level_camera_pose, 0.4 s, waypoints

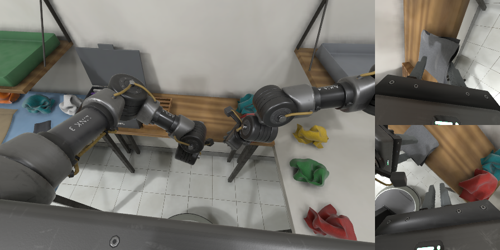R 163 555 341, -15 89 44, 64 -25 73, 13. L 14 656 406, 7 67 74, -7 74 -67, 52. Base. Head 6 54. Camera 680, 0 81 58, 100 0 0
R541639335485589544564475573013 L504664351507567574493574433052 B500500500 E500500

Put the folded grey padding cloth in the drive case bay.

L504665350507567574493574433033
